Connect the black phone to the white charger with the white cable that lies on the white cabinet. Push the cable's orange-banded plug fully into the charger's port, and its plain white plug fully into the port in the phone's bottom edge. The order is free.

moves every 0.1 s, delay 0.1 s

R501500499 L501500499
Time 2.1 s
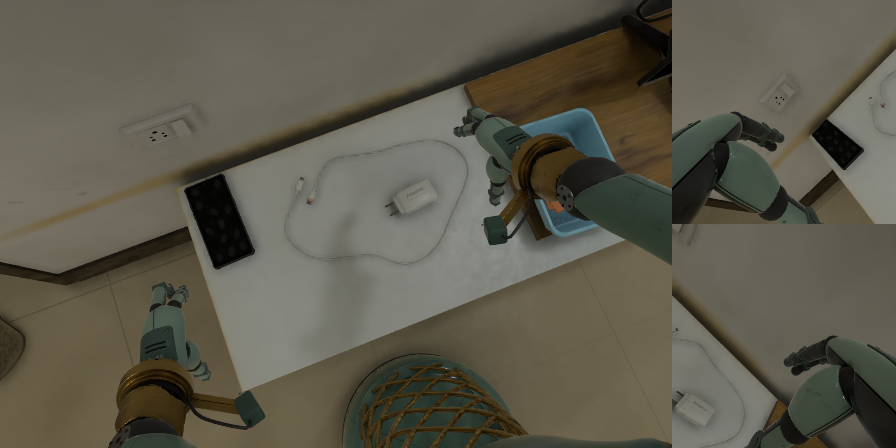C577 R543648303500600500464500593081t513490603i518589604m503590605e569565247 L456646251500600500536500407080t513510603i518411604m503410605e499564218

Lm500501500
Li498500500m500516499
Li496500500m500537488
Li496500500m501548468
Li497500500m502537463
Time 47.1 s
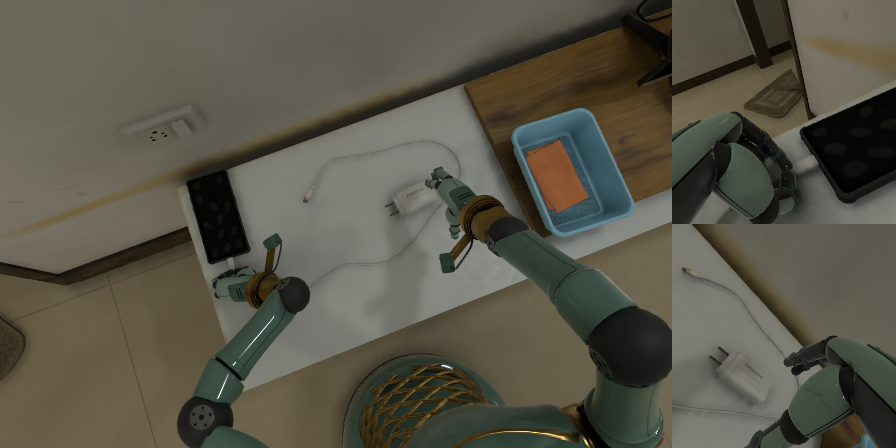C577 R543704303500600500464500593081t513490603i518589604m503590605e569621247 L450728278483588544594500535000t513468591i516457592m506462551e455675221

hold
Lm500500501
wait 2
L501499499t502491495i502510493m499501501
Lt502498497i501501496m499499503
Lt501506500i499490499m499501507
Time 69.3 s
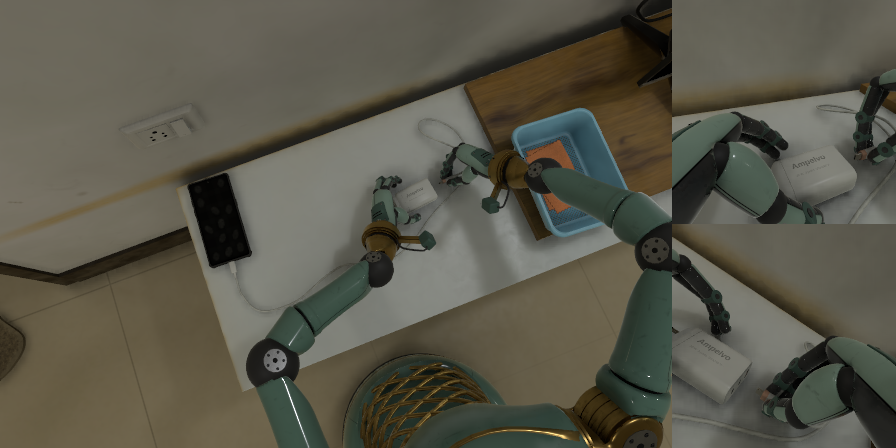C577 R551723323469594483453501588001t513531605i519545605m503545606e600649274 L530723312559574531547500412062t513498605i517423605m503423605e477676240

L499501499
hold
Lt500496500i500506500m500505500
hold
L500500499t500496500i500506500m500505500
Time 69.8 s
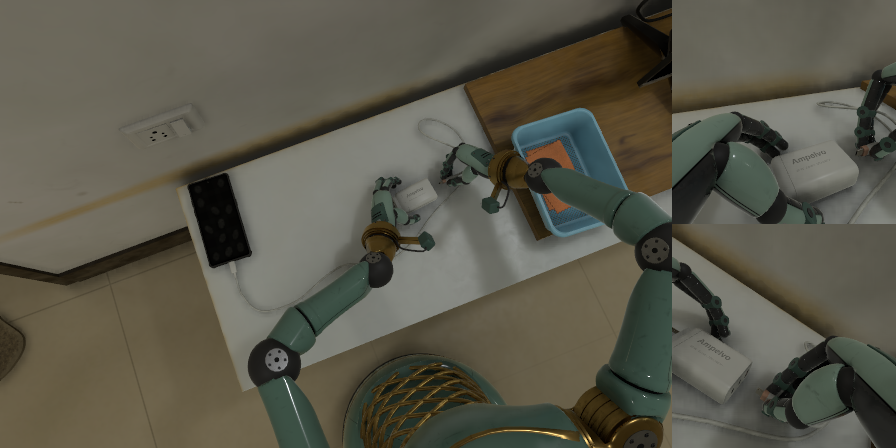C577 R551723323469593483453501588001t513531605i519545605m503545606e600649274 L530724312559574531547500412059t513497605i517425605m503424605e477677240

Lt500496500i500506500m500505500
Lt500496500i500506500m500505500
Lt500496500i500505500m500505500
Lt500496500i500505500m500505500
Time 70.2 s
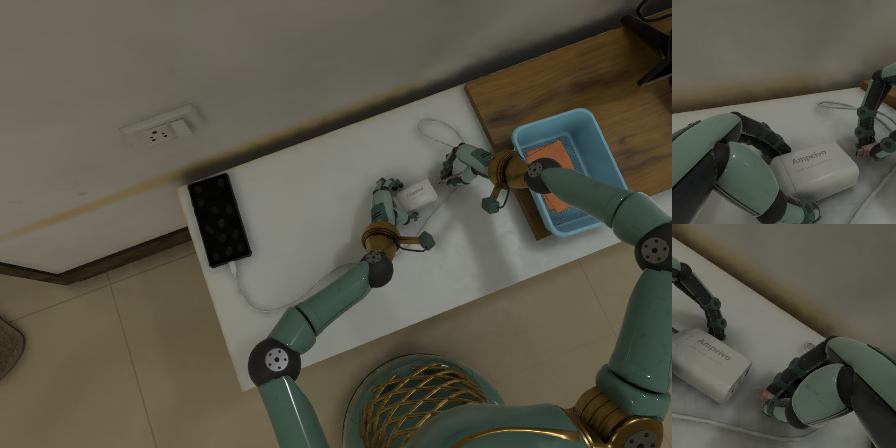C577 R551723323469594483453501588001t513531605i519545605m503545606e600649274 L530724312559574531547500412048t513492605i517433605m504430605e477677240

Lt500496500i500505500m500505500
Lt500496500i500505500m500505500
Lt500501500i500499500m500505500
Lm500505500
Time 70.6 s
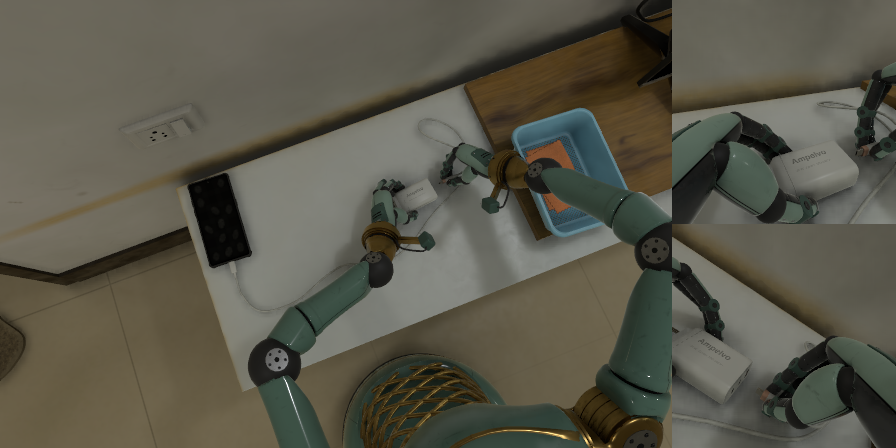C577 R551723323469594483453501588001t513531605i519545605m503545606e600649274 L530724312559574531547500412041t513490605i517436605m504436605e477677240

Lt500493499i500504499m500502499
Lt501476496i500515497m500506498
Lt503462489i500524494m500510497
Lt504460486i499525492m500513496
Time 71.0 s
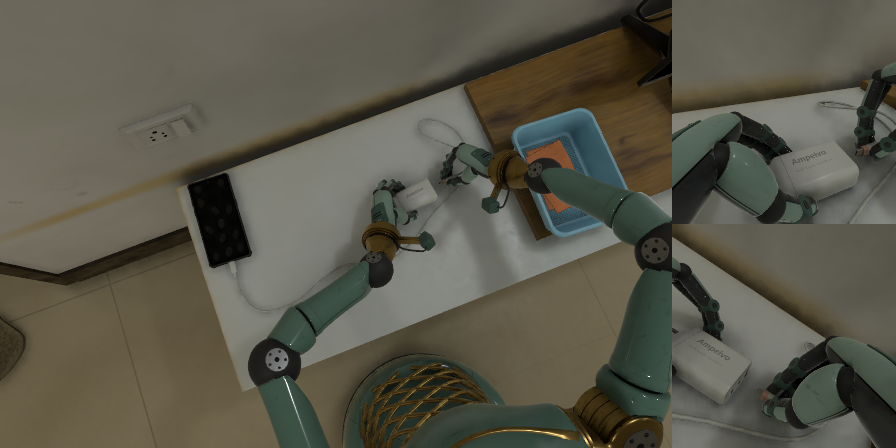C577 R551723323469593483453501588001t513531605i519545605m503545606e600649274 L530724312559574531547500412038t513488604i518437605m504437605e477677240

Lt503466490i499522494m500512497
Lt502471492i499520495m500511497
hold
hold
R497501497499498501500
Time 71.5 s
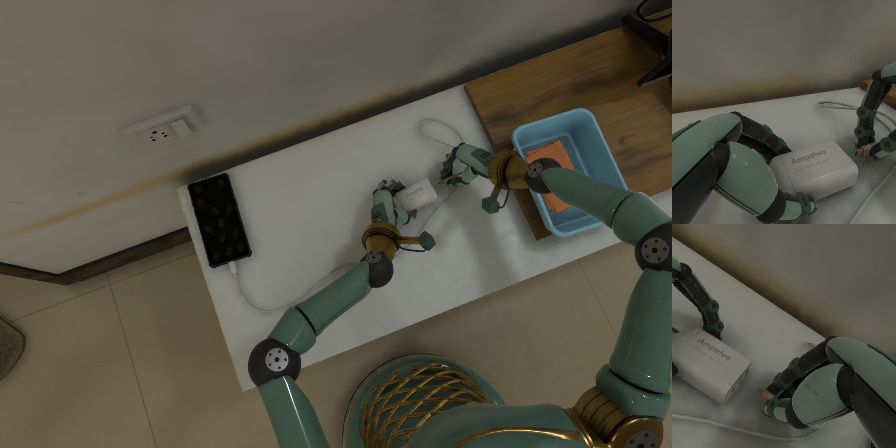C577 R551723323469594483453501588001t513531605i519545605m503545606e600649274 L530724312559574531547500412038t513488605i517437605m503437605e477677240

R494501496498497502500 L500501499
R494500496 L500502499
R494500495 Lt503469491i500521494
R495500496 L500502499t503465489i500523493m500512497
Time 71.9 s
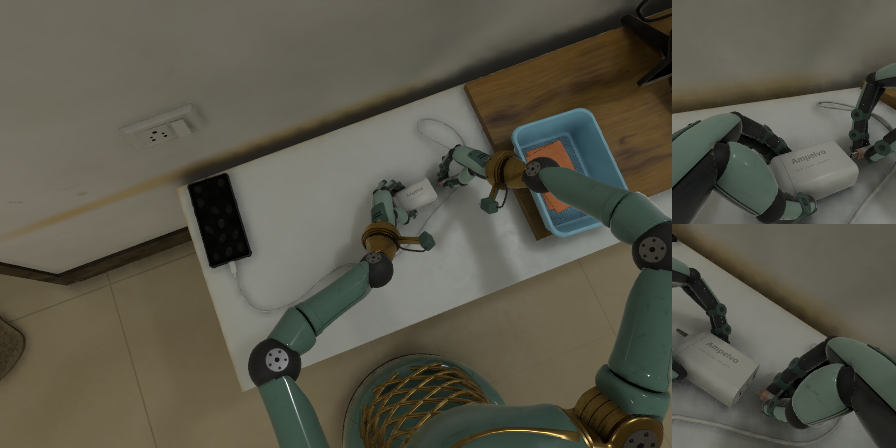C577 R548723321468593480451502587001t513531605i519545605m503545606e599650274 L530724312559574532547500412038t513488605i517437605m504437605e477677240

R496500498 Lt504462487i499526492m500514496
Lt504460485i499527491
hold
hold
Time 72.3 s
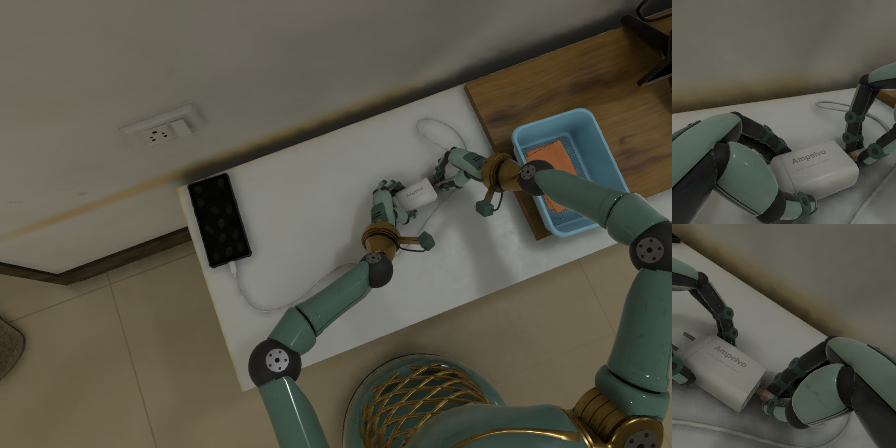C577 R547723321468593480451502587001t513531605i519545605m503545606e598650274 L530724312559574532547500412037t513488605i518438605m504437605e477677240

R500499498
R499499498
hold
R498500499
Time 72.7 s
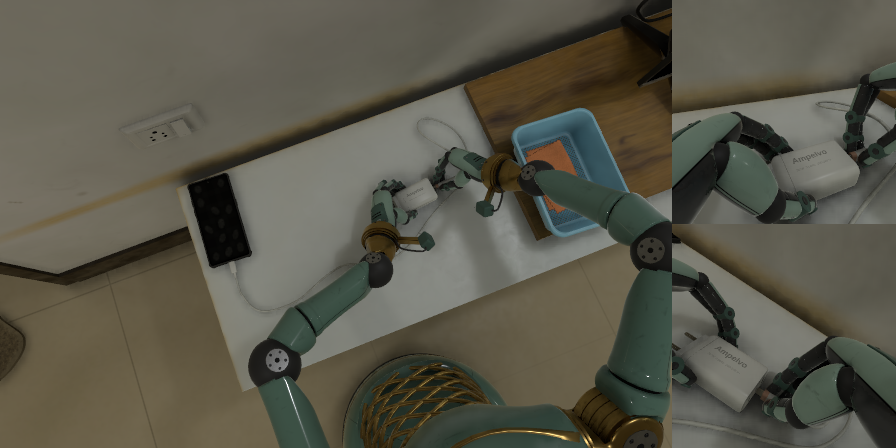C577 R547723321468593480451502587001t513531605i519545605m503545606e598650274 L530724312559574532547500412037t513488605i519438605m504437605e477677240

R498499498
hold
hold
R499500498
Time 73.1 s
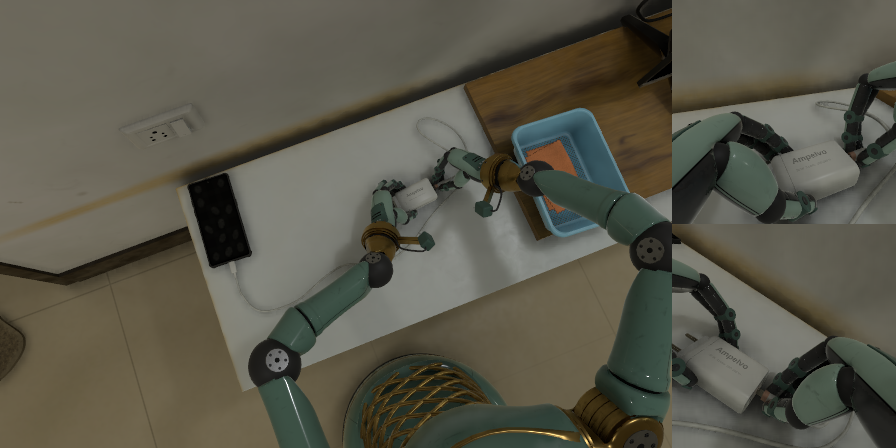C577 R547723320468593480451502587001t513531605i519545605m503545606e598649274 L530724312559574532547500412037t513488605i519438605m504437605e477677240

R498500498
hold
hold
R498500498
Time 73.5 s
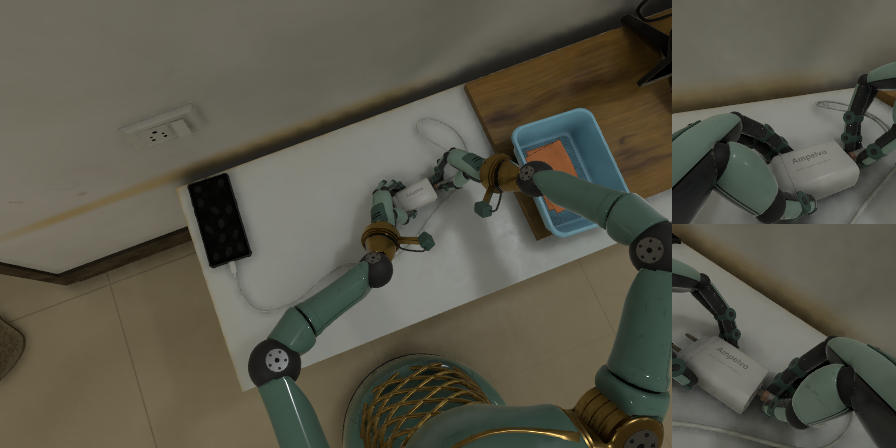C577 R547723320468593480451501587001t512531605i518545605m503545606e598649274 L530724312559574532547500412037t513488605i519438605m504437605e477677240

hold
R498499498
R497499497
hold
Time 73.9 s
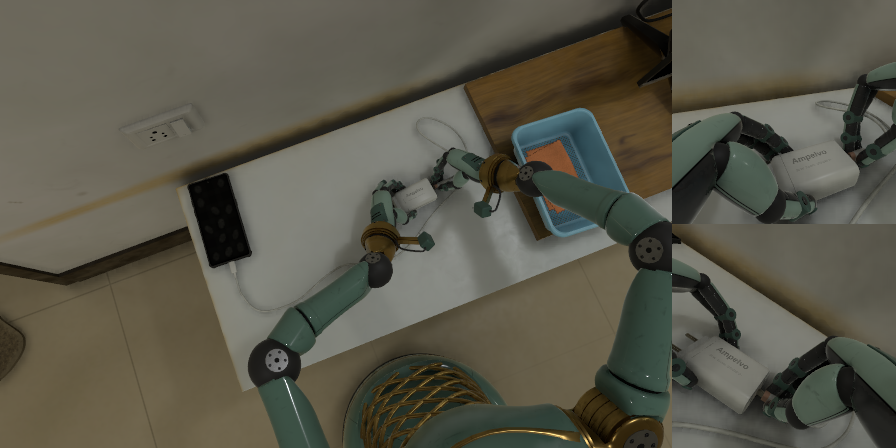C577 R546723320468593481451501587001t512531605i518544605m503545606e598649274 L530724312559574532547500412037t513488605i519438605m504437605e477677240

L501502499
hold
hold
Rt505531484i498480489m501488494
R497500497t507538477i497475485m501485492
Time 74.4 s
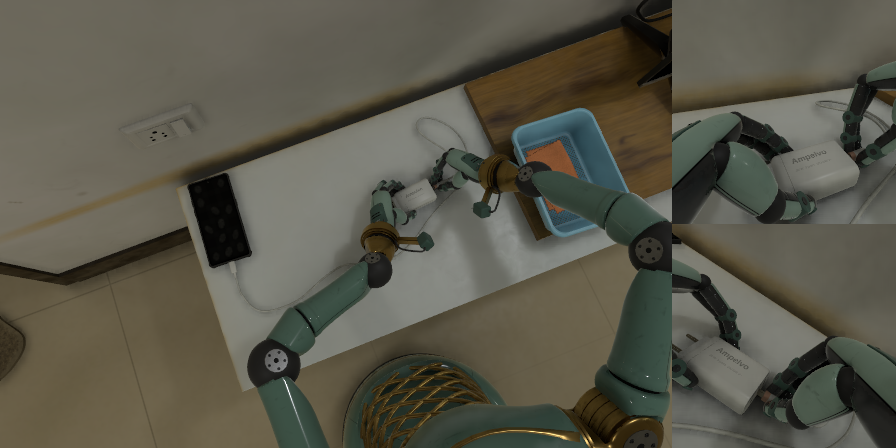C577 R546723320468593481451501587001t512531604i518544605m504545606e598649274 L530724312559574531547500412037t513488605i519438605m504437605e477677240

R496500497t507538476
hold
R497500497m500484491
R497501496500499500500t509537476m501482490 Lt506460485i498527490
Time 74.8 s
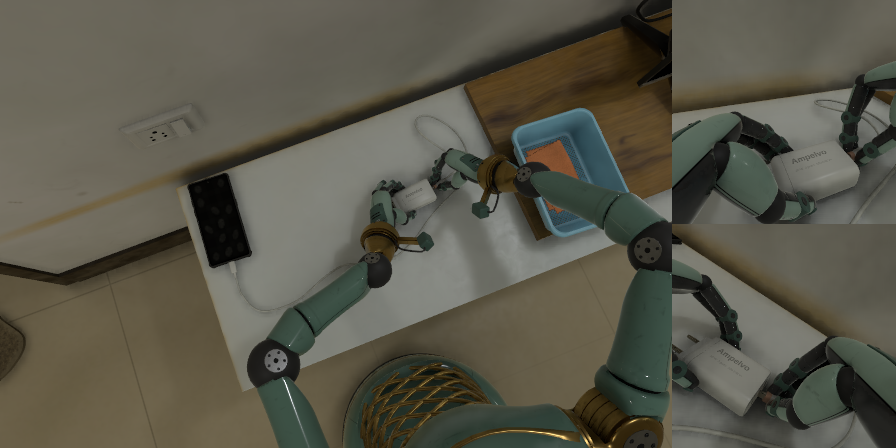C577 R546723320468593481451501587000t510533604i518544605m504546607e598649274 L530724312559574531547500412037t512488604i519438605m504437605e477677240

R497500496
R497499496
hold
R496499496t511536477i498475485m502481488
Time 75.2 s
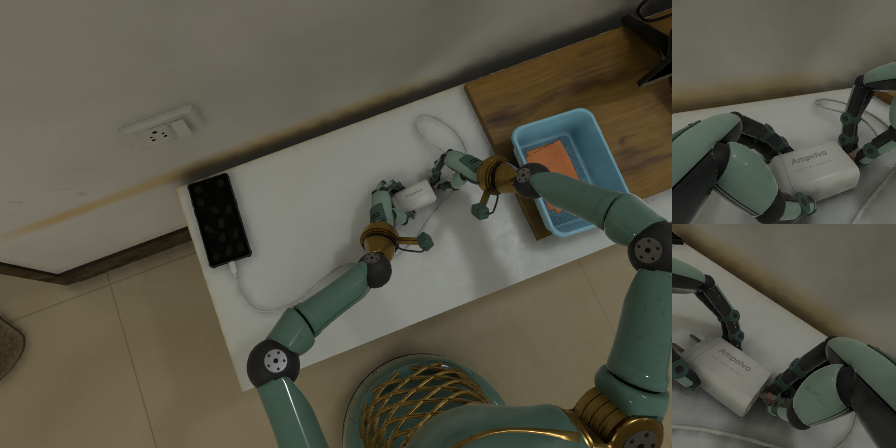C577 R545723320468593481451501587000t509533604i518544605m503547607e598649274 L530724312559574531547500412037t512488604i519438605m504437605e476676240

hold
hold
R496500497
R496500498
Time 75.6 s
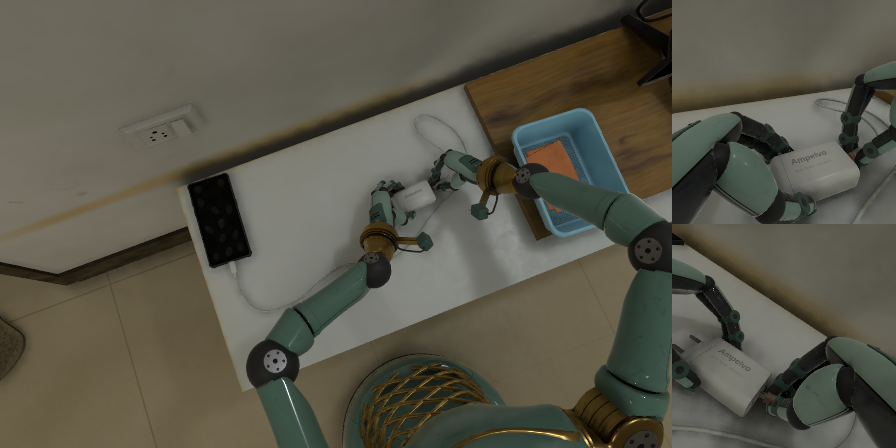C577 R545723320468593481451501587000t510533604i517544605m503546607e597649274 L529724311559574531547500412037t512488604i519439605m504437605e476676240

R496500497 Lt508459485
R496501496
hold
hold
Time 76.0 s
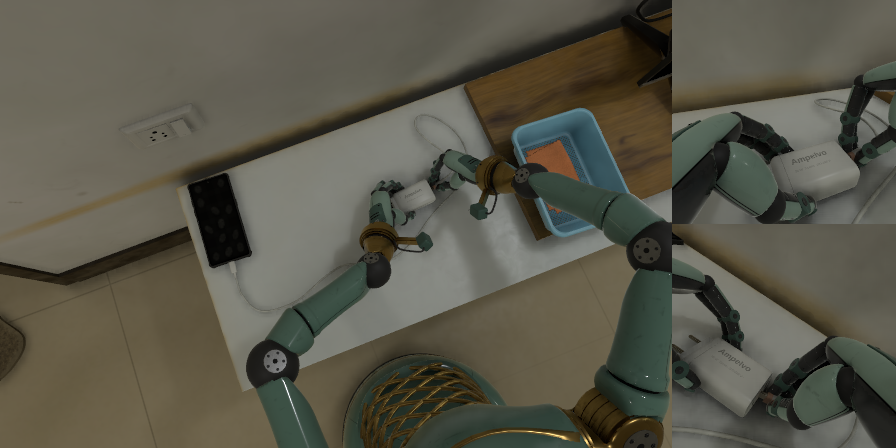C577 R545723320468593481451501587000t510533604i517544605m503546607e597649274 L529724311559574531547500412037t512488604i519439605m504437605e476676240

Rt512537476
R496499496
hold
R496500496
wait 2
R498500497
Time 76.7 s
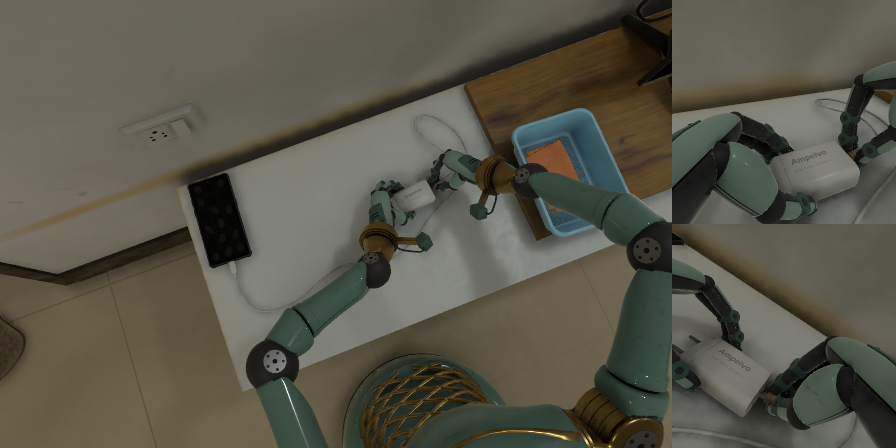C577 R545723320468593481451501587000t510533604i517544605m503546607e597649274 L529724311559574531547500412037t513488604i519439605m504437605e476676239

R500500497
R501499498
R502499498
R503500499 Lt508459485
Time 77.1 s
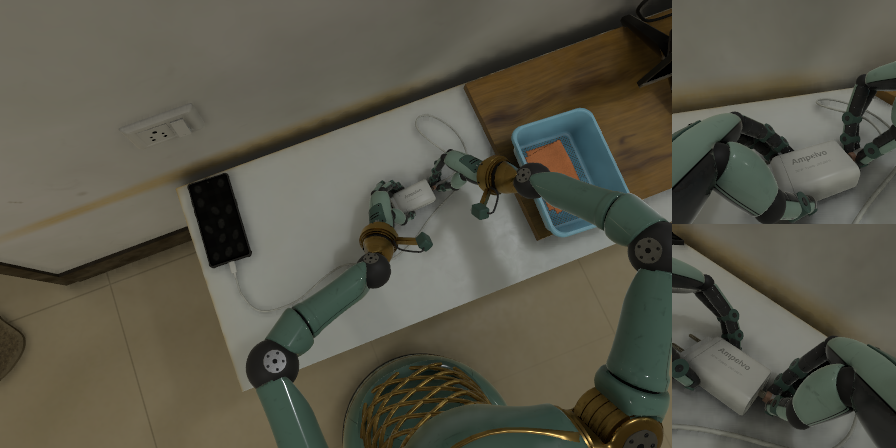C577 R546723320468593481451501587000t512532604i517545605m503545606e598649274 L529724311559574531547500412037t513488605i519439605m504437605e476677240

R503500500
R503500501
R504500501t508537476i499473484m501486491
hold
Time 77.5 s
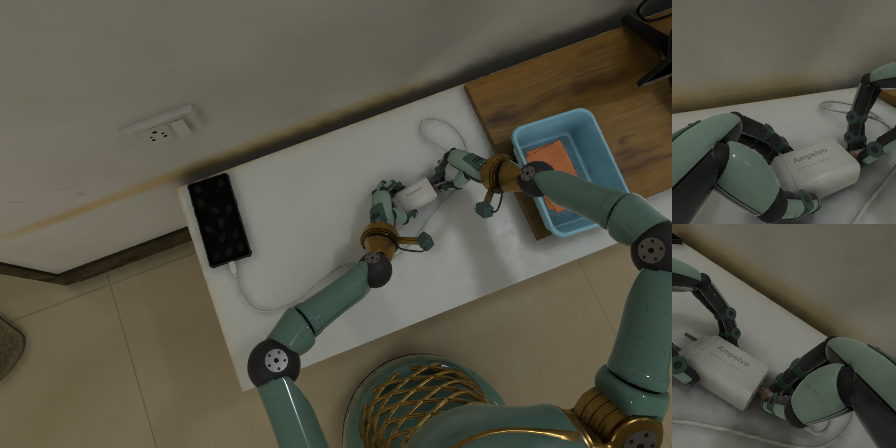C577 R547723320468593480451501587000t517532604i517545606m503542605e599650274 L530724312559574532547500412037t517489605i519438605m504439605e477677240

Rt504537476m501489493
R500499499t499535478m500494497
Rt492525484i499474485m500498500 Lt501459484m501511497
Rt491508496i499490493
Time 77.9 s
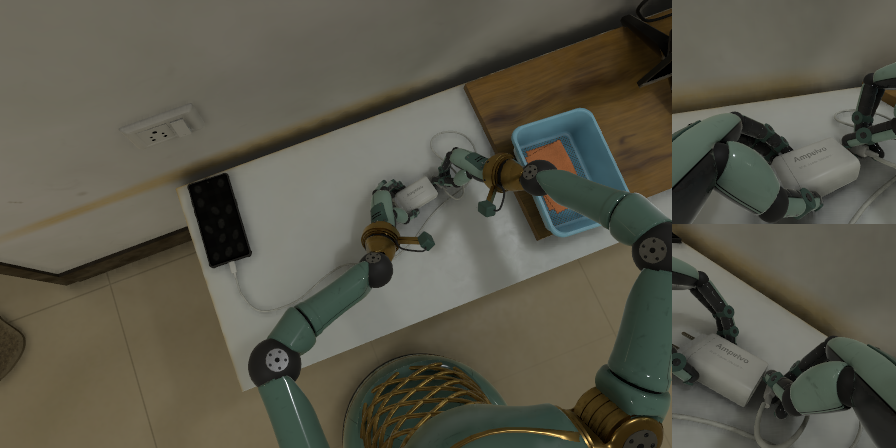C577 R548723321468593480451501587000t527557591i516531599m504531598e599649274 L530724312559574532547501412037t518489605i519438605m504439605e477677240

Rt491506497
Rt491507496
Rt491509495
R500500499 Lt501459485i497527490
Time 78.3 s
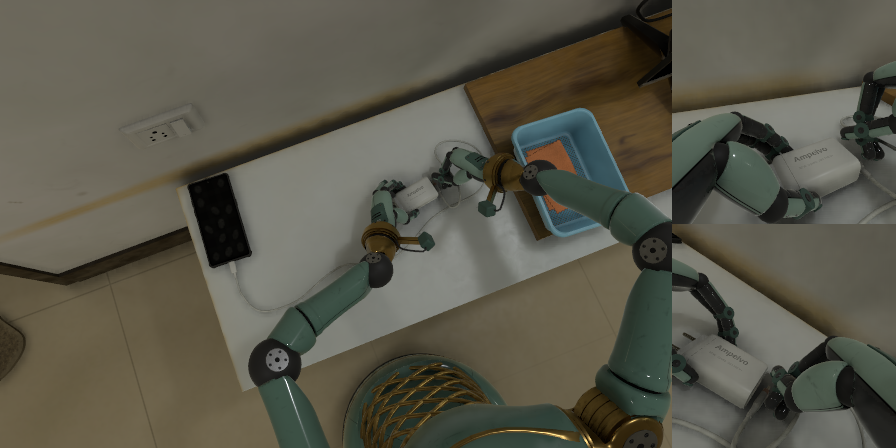C577 R548723320468593480451502587000t527556593i517531599m504530599e599649274 L530724312559574532547500412037t517488605i520438605m505439605e477677240

Ri499489493
hold
hold
Rt490504497i499492495m500502501 Lt500459485i501526491
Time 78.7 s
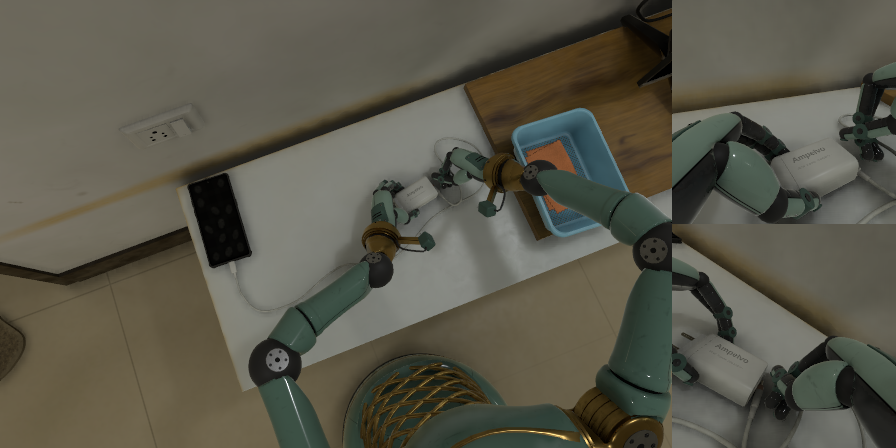C577 R548723320468593480451501587000t527556593i517532600m504530599e599650274 L530724312559574532547500412037t517488605i515438605m504439605e477677240

Rt489497501i499496498m500504502
Rt488490505i500501502m500506504
Rt488485508i500506504m499507505 Lt499459485
Rt487482510i499510504m499507504
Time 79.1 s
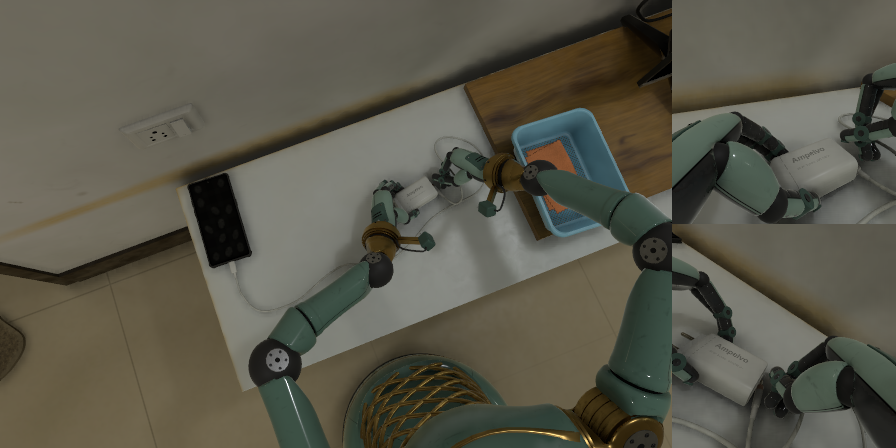C577 R548723320468593480451501587000t527552594i517533602m504535601e599650274 L530724312559574532547501412037t517488605i514438605m504439605e477677240

R500497499i499508502
R500494499t489484509i499507501 L498501499
R500493499i499507501 L495501498t499460485
R499492499t491487507i499507501 L493501496
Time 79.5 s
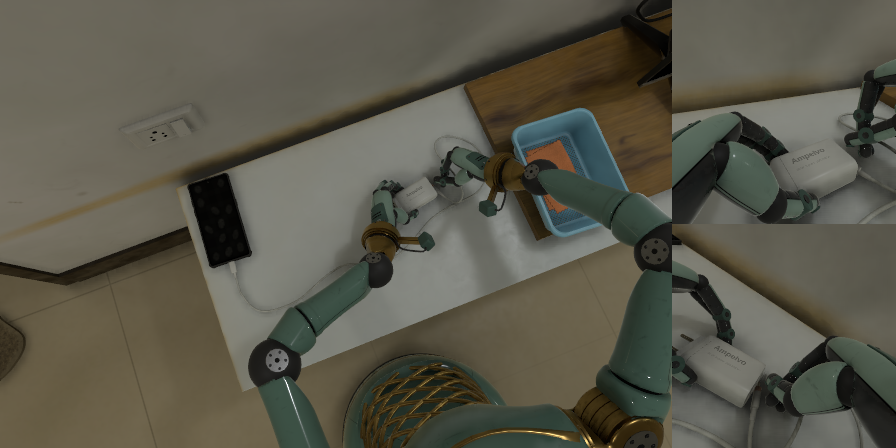C577 R548722321468593480451501587000t525545600i516537602m503540604e599648274 L530724312559574532547500412037t515488605i514438605m504438605e476677240

R499488499t492490505i498507502 L491501494
R500484499 L491501494
R500483499t493491503 L491501494
R500485499 L491501494
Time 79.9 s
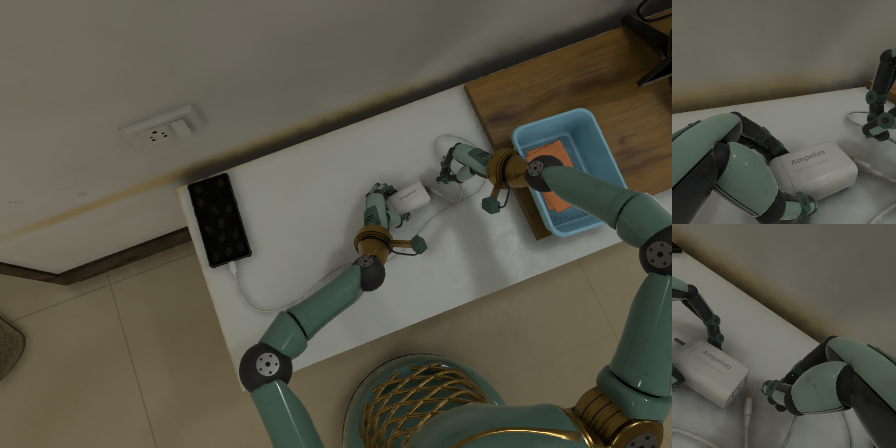C577 R548716321468593480451501587000t524543602i515538602m503541605e599644272 L526724310559574532547500412037t512488604i514438605m504438605e473676238

R500491499i498505502 L491501494
Rt494491503 L492501494
R500499499 L494501496
Ri498505502
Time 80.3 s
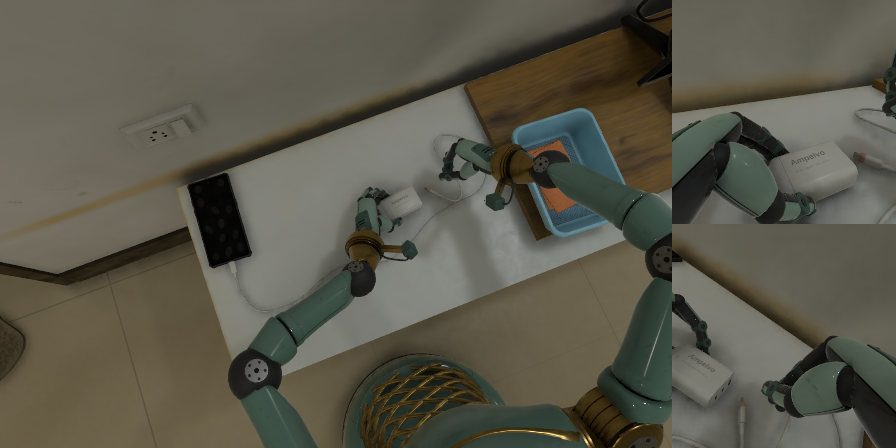C577 R548713320468593480451502587000t524542602i515539602m503541605e598642271 L523724308559574532547500412037t512488604i514438605m504438605e470676236

Rt495492502i497505502
Rt495492502
Rt499491502
Rt498490503i497507502m500499499
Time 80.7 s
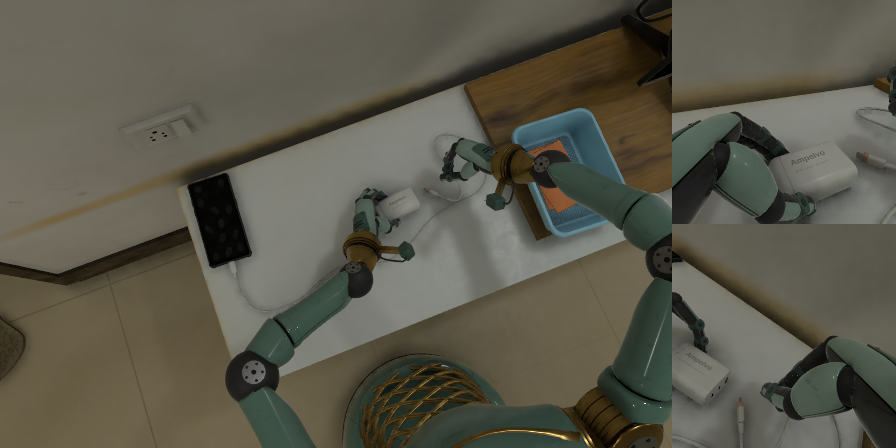C577 R548713320468593480451501587000t523540602i515540603m503541605e598642271 L522724308559574532547500412037t512488604i514438605m504438605e470676236

Rt496483504i497518504m501494493
Rt495471504i497532503m502490478
Rt495464501i495537500m502494465
Rt496465497i495534495m501501466
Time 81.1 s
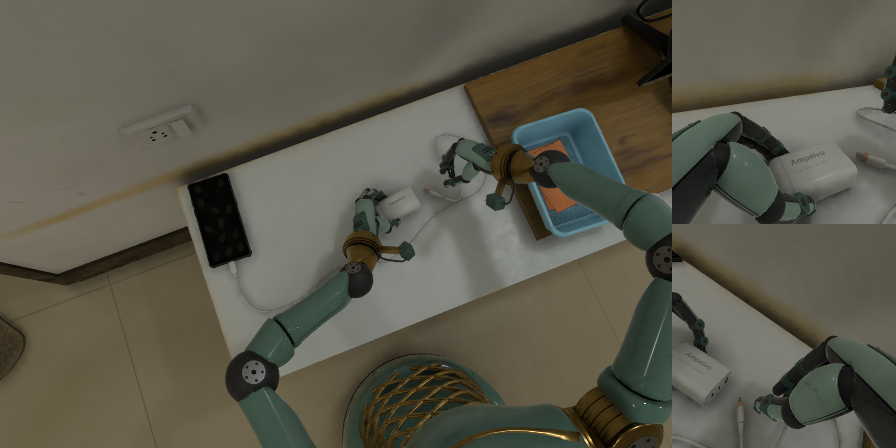C577 R548713320468593480451502587018t519518607i511564608m505532591e598642271 L522724308559574532547500412037t512488604i514438605m504438605e470676236

Rt497476495i497521494
Rt497488497i500510497
Ri502503499m500502498
hold
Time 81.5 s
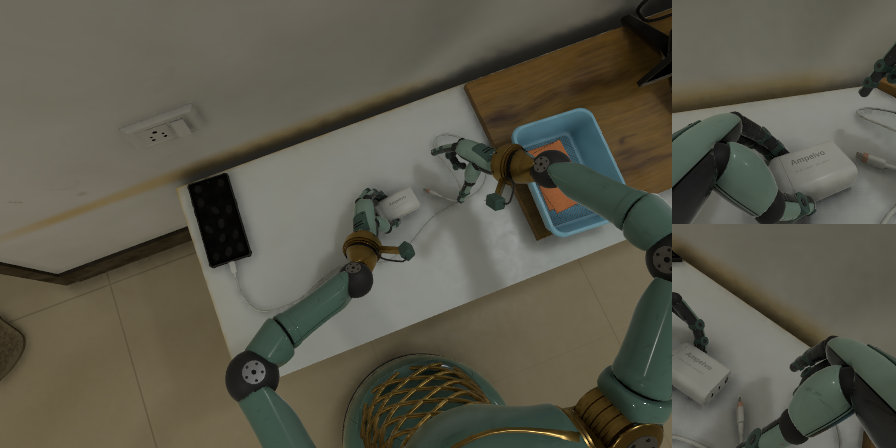C577 R548713320468593480451501587062t515489603i510591603m505536563e598642271 L522724308559574532547500412037t512488604i514438605m504438605e470676236

Rt499501500i502497501
R499501499500502500500t499508501i501489499
R499502498500505500500t499512498i501482490
R499503497500509500500t499515492i501483488
R499505496501513500500t499514487i501488489
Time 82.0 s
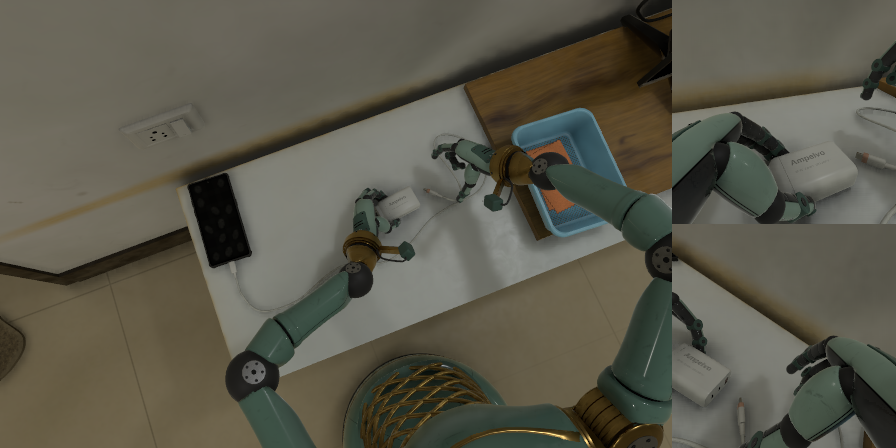C577 R548713320467593482455502590045t514498603i511575599m505537563e598641270 L522724308559574532547500412037t512488604i514438605m504438605e470676236

R499507496501515500500t500511489i501490496
R500507496500516500500t500511493i501489499
R500507496500516500500t501509497i502489500
R499507495500516499500t501511499i501495500
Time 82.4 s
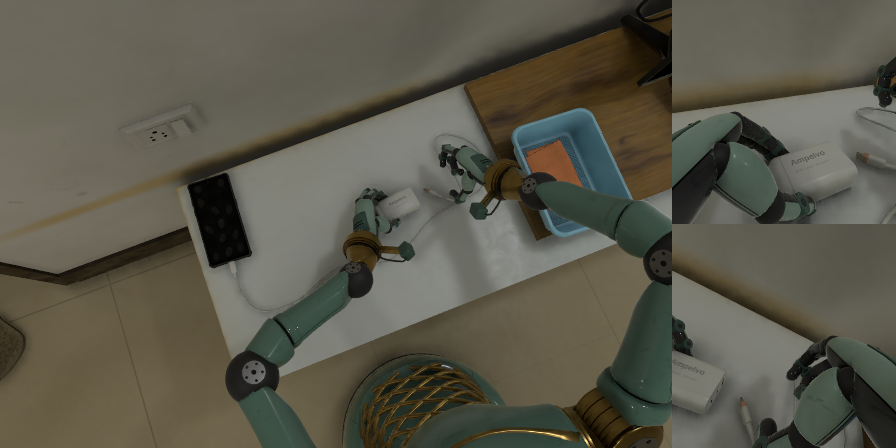C577 R548716319463593491478501597024t513513591i514562592m505537563e595639270 L522724308559574532547500412037t512488604i514438605m504438605e470676236

R499508495500516499500t501505500i501496500
R499507496501516500500t500502500i500498499
R499507496501516500500t500504498i501490496m500500498 Li503526491m500513496
R499507495500516500500t500502500i500499500m500500499
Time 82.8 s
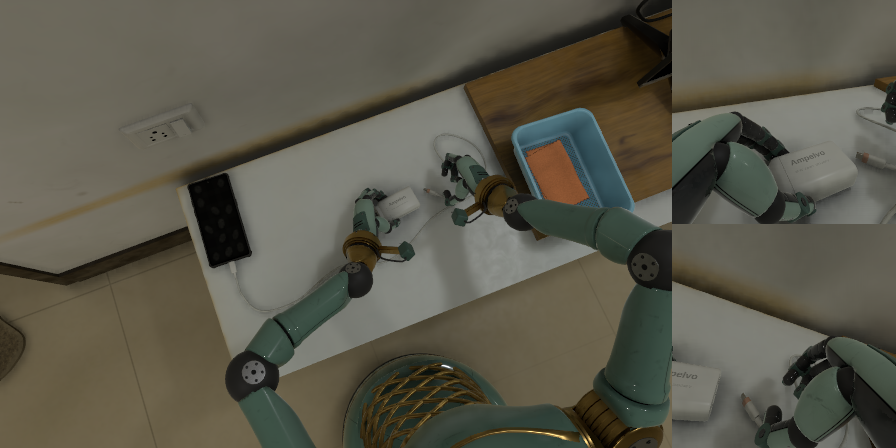C577 R547720318462593501503500600015t514520591i515556591m505537563e588638269 L522724308559574532547500412037t512488604i514438605m504438605e470676236

R499507495500516500500t500502499i500498500e483503503
R499507496500516500500t500501501i499504502m500500501
R499507496500514500500
R499506496500511500500
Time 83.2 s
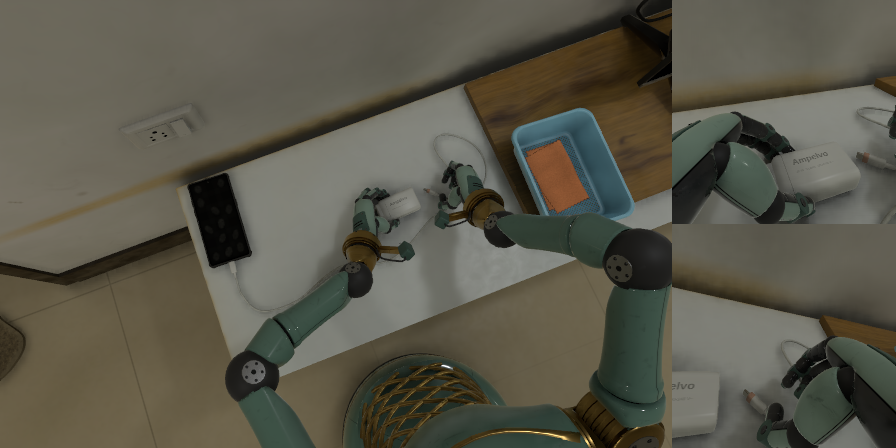C577 R547723317464593510527501596011t514523590i515554591m505537562e581638270 L522724308559574531547500412037t511488604i521439605m505437605e470675236

R499504497500509500500
R499503498500506500500
R500501499500503499500
R500500499 Lt505460485i496525491
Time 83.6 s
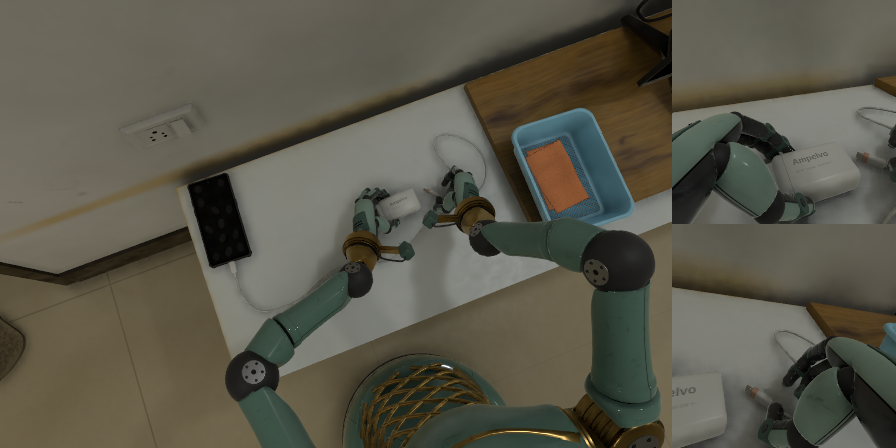C577 R546725316465593514538501592011t514523591i514556591m505537562e577639269 L522724308559574531547500412037t511488604i521439605m505437605e470675236

hold
hold
R500502499
R500504499
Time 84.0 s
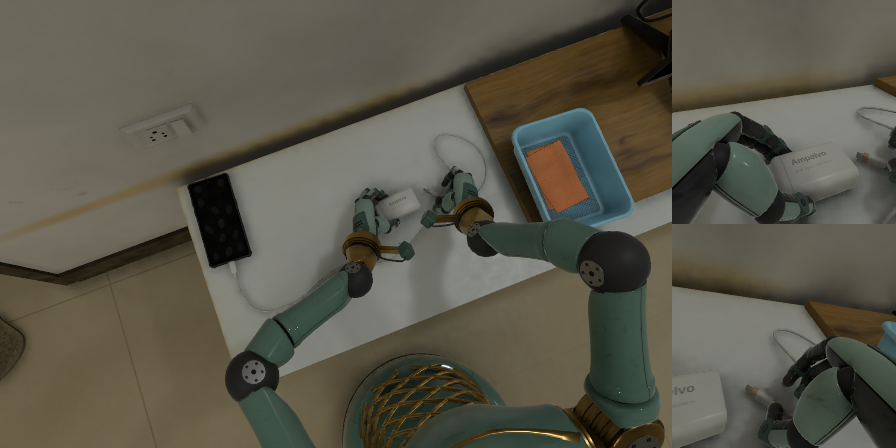C577 R546725316466593514539500592011t514523591i514556591m505537562e577639270 L522724308559574531547500412037t511488604i517438605m504437605e470675236

R500505500
R500506500
R500505499 Lt506460485
R500504499
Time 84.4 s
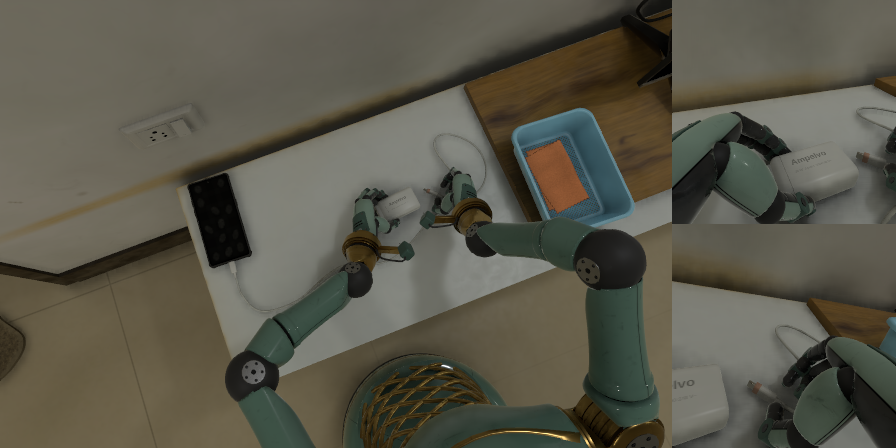C577 R546727316466593514539501592011t514523591i514556591m505537562e577641271 L522724308559574531547500412037t511488604i517438605m504437605e470675236

hold
hold
hold
hold
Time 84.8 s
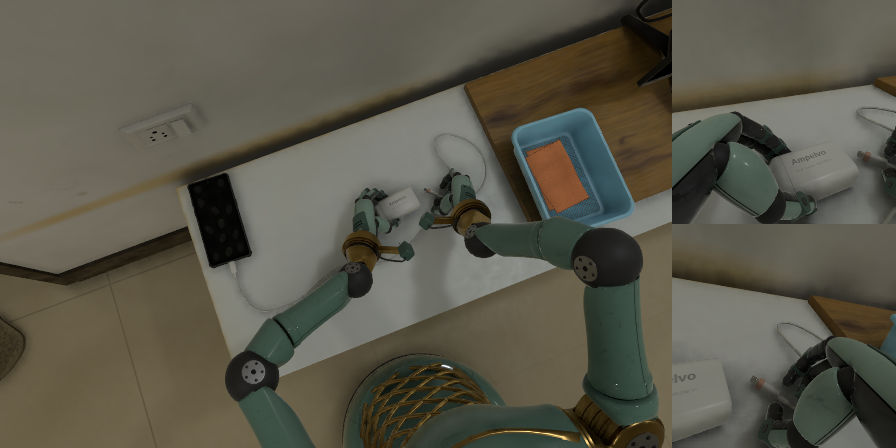C577 R546728316466593514539500592011t514523591i514556591m505537562e577642271 L522724308559574531547500412037t513488604i517438605m504437605e470675236

R501501499
Rt501505499i501496500
Ri501495500
hold
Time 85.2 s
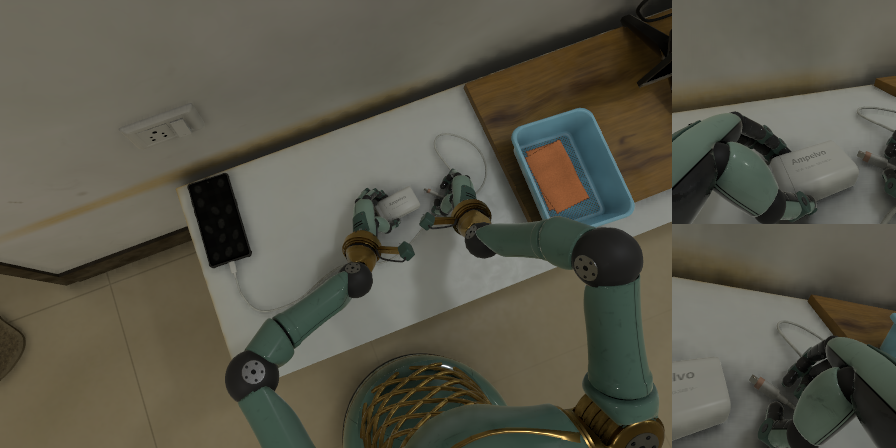C577 R547728316466593514539500592008t514525591i515554592m505537562e577642271 L522724308559574531547500412037t513488604i517438605m504437605e470675236

Rt500502500i500495500
Ri500495500
Rt500501500i500495500
Rt500502500i501495500
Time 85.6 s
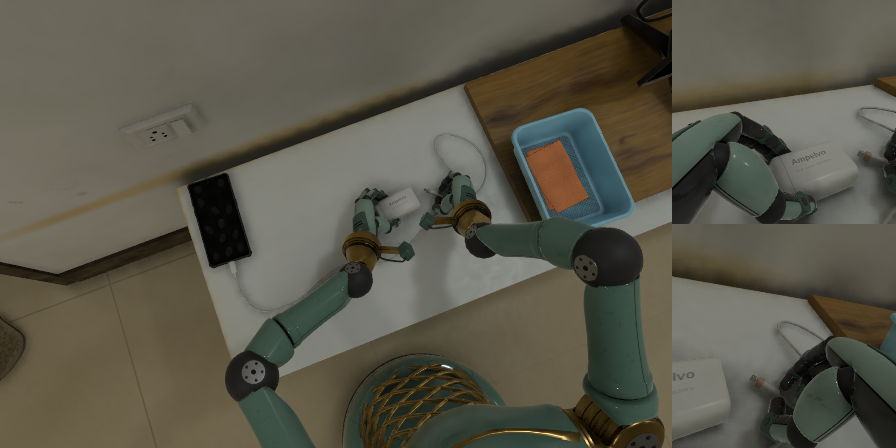C577 R546728316466593514539500592002t515528590i515548592m505537562e577642271 L522724308559574531547500412037t513488604i517438605m504437605e470675236

Rt500503500i501495500
Rt500504500i501495499
Rt500499500i500499500
Rt500503498i500497498
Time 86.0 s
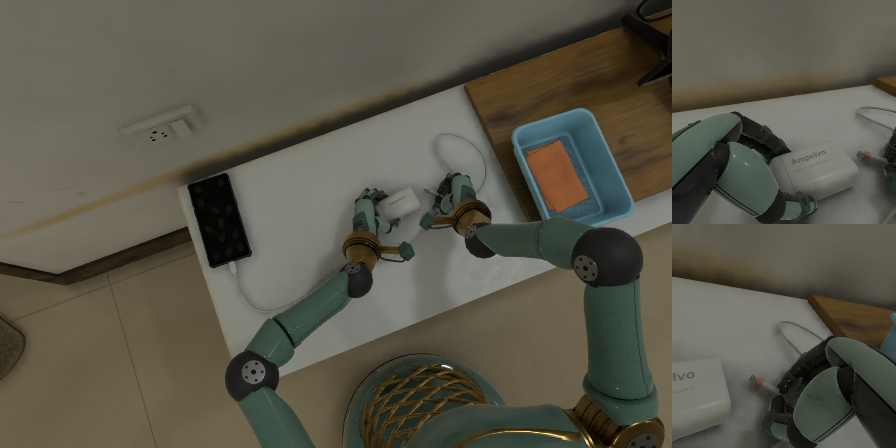C577 R546728316466593514539500592000t515530591i516544592m505537562e577642271 L522724308559574531547500412037t513488604i517438605m504437605e470675236

Rt501505497i501495497m500500497
Rt501508497i501493496
hold
Rm500500497
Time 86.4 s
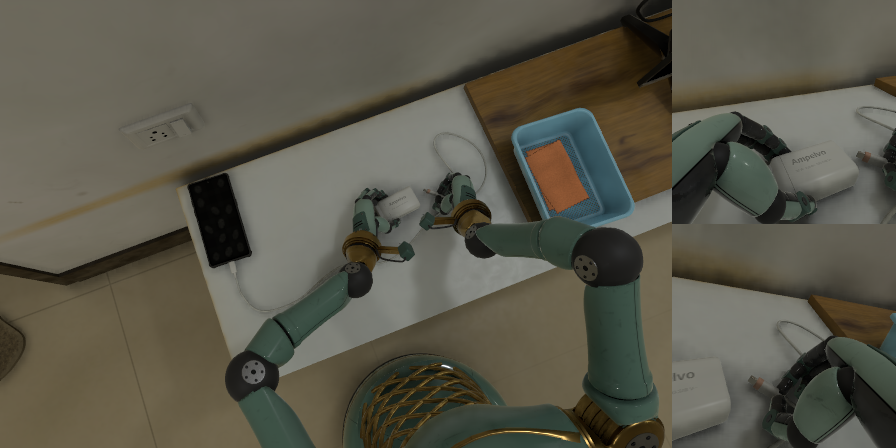C577 R546728316466593514539500592000t515530590i516544592m505537560e577642271 L522724308559574531547500412037t513488604i517438605m504437605e470675236

Rt500505498i501495497
Rt500504498i501496498m500500497
Rm500500497
hold
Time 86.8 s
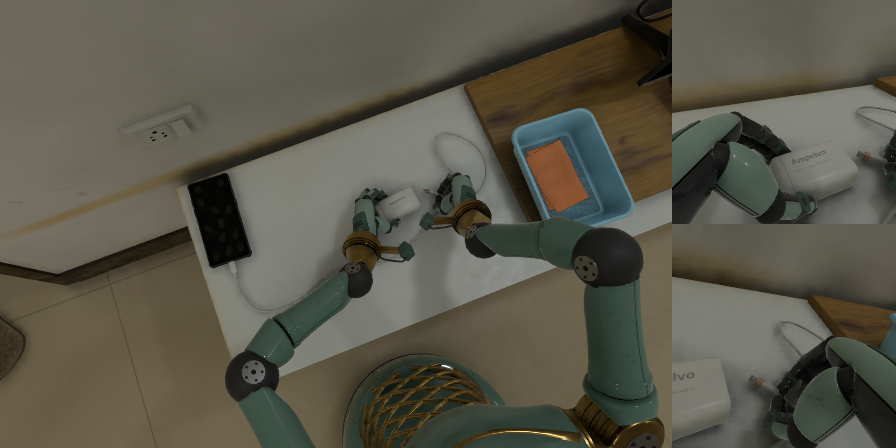C577 R546728316466593514539500592000t515530591i516544592m505537557e577642271 L522724308559574531547500412037t513488604i517438605m504437605e470675236

R501501499
hold
hold
R501500500i501495497
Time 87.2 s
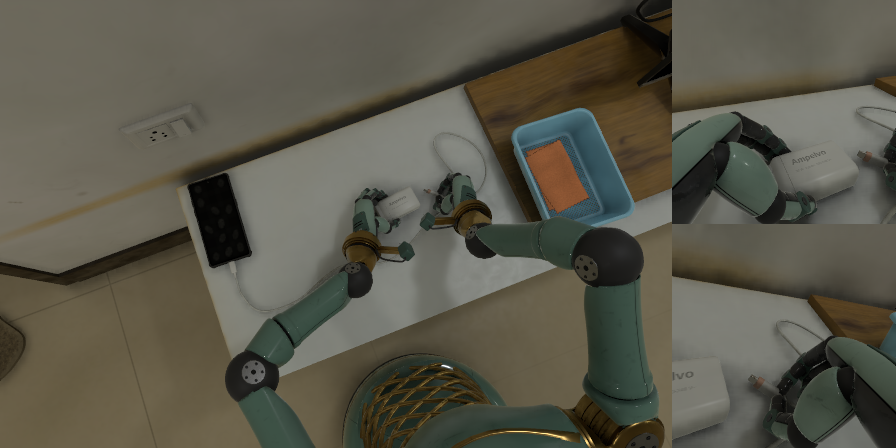C577 R547728316466593514539500592000t515530591i516544592m506537555e577642271 L522724308559574531547500412037t513488604i517438605m504437605e470675236

Rt501508496i501492495
R500499500t501509495i501491494m500501499
hold
R500498499m500501498
